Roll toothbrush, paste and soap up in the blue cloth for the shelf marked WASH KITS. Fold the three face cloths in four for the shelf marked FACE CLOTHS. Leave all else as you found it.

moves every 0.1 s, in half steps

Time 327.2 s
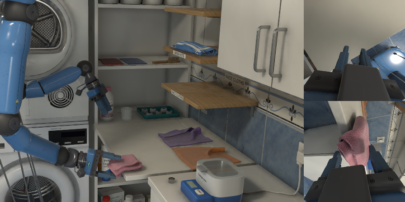C514 R476668635597522510522402502071e386604577 L456637723547588497463516409029e358607695

R500494500500500500476
R500494500
R502494501500500500464
R502494501
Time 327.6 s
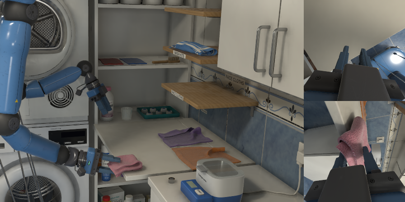C514 R476667635597522510522402502042e386604577 L456637723547588497463516409029e358607695

R500492500501500498481
R500492500
R502494501500500500500
hold
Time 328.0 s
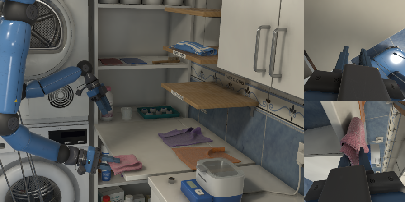C514 R477666635597521510521402502024e386604576 L456637723547588497463516409029e358607695

hold
R500500500500500500490
R500500500500500500490
R500500500500500500497
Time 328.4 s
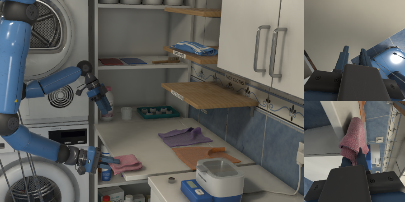C514 R477666635597521510521402502015e385604576 L456637723547588497463516409029e358607695

hold
R500500500500500500493
R500500500500500500493
R500500500500500500495
R500500500500500500495
R500500500500500500495
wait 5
